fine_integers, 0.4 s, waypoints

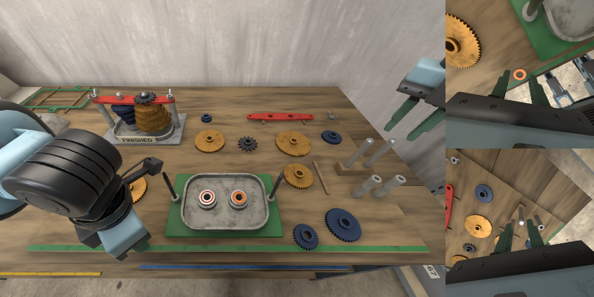R 478 -370 160, 0 0 -100, -70 -71 0, 29. L 309 168 37, -5 5 -100, -72 -70 0, 39. Base. Head 0 49. Camera 220 0 395, 66 0 -75, 0 -100 0
47821,-37042,16044,-29059,11939,35,2930,30893,16809,3719,-28690,12078,985,3925,0,0,0,-9,8505

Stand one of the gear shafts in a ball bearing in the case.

47504,-37125,13042,-29062,11938,44,2931,30865,16730,2312,-28689,12081,979,3925,2,1,0,-12,8506
